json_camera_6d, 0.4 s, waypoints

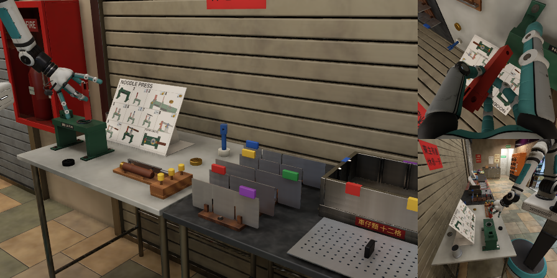R -496 -168 1683, 71 61 36, -22 -30 93, 21, tips 0 -21 146, 98 -32 141, 9 14 145, -8 15 145, -90 -30 145. Base. Camera 615, -2 -95 -31
{"arm": {"position": [-0.496, -0.168, 1.683], "rotation": [-0.672, 0.736, 0.077, -0.219, -0.297, 0.929], "gripper": 0.021, "thumb": [0.000, -0.021, 0.146], "index": [0.098, -0.032, 0.141], "middle": [0.009, 0.014, 0.145], "ring": [-0.008, 0.015, 0.145], "little": [-0.090, -0.030, 0.145]}, "base": [0.000, 0.000, 0.000]}

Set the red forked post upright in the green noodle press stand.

{"arm": {"position": [-0.575, -0.214, 1.737], "rotation": [-0.576, 0.804, -0.150, -0.550, -0.244, 0.799], "gripper": 0.006, "thumb": [0.000, 0.004, 0.131], "index": [0.100, -0.033, 0.139], "middle": [0.008, -0.005, 0.136], "ring": [-0.009, -0.006, 0.135], "little": [-0.090, -0.029, 0.145]}, "base": [0.000, 0.000, 0.000]}
